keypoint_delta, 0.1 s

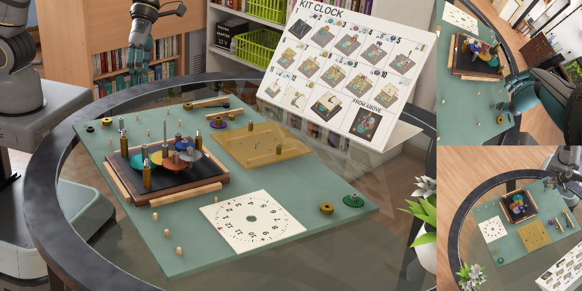R -166 483 1211, 0 100 -1, -29 -1 -96, 32, tips 13 17 104, 20 62 105, 5 62 106. Base. Camera 649, 1 49 87, 100 -3 0

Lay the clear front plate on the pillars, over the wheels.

R541511505499504496509496472t500494500i500505500m500505500 B500500500
